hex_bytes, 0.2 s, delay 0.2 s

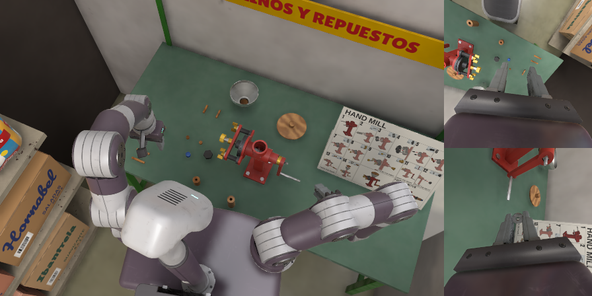R 286 1383 445, -34 57 75, 0 -80 60, 22. L -259 1131 521, 0 100 -1, -99 0 17, 42. Base. Camera 1515, -4 91 41, 100 4 0

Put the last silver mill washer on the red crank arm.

8698B690775AA7E7E2FFF7FC7FF8018008008008D5800800800
